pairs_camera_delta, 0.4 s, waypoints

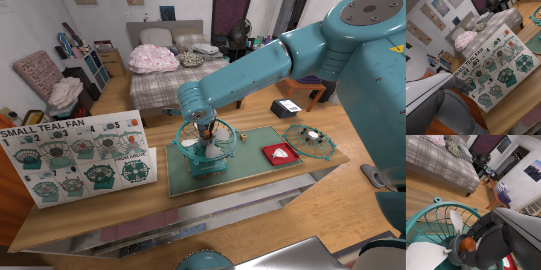R 12 -10 511, 0 70 72, 44 -65 62, 26, tips 15 26 124, 24 66 125, 7 67 125. L -467 144 185, 0 70 72, 25 69 -68, 96, tips 15 12 123, 21 -106 124, 4 -106 125. Base. Head -14 46. Camera 550, 0 -70 -72

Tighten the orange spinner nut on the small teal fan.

R: position x=-1 y=+0 z=-1 rotation rx=+0.0 ry=+13.1 rz=+13.0 grip=-3 thumb thumb_x=+0 thumb_y=+0 thumb_z=+0 index index_x=+0 index_y=-2 index_z=+0 middle middle_x=-1 middle_y=-1 middle_z=+0 | L: position x=+0 y=+0 z=+0 | base forward=+0 left=+0 turn_left=+0.0
